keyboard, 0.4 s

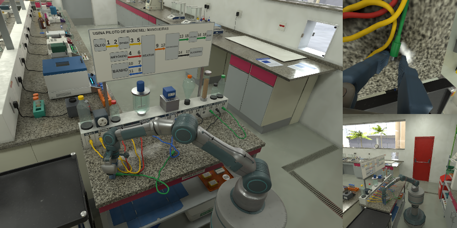R -279 948 803, -7 98 -18, -2 -18 -98, 27. Base. Camera 962, 2 55 83, 100 -4 0

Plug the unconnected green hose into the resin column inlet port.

> d27 f1 w1
